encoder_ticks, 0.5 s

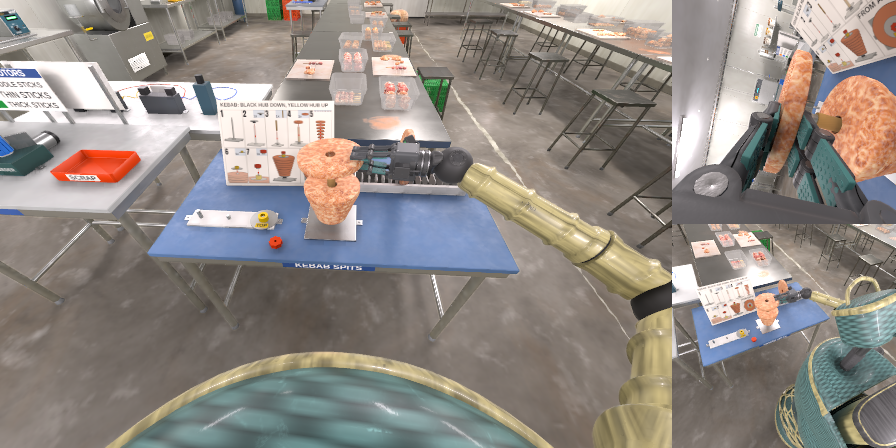R joints 64 50 118 114 137 30 33, 703 12 954, 11 99 -6, -1 -6 -100, 20. Torso joints 467. Base. Head 6 47. Camera 130 8 1316, 68 7 -73, 11 -99 0
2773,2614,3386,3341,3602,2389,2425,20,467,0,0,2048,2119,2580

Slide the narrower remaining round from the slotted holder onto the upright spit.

2709,2605,3405,3333,3612,2389,2358,0,468,0,0,2048,2119,2580
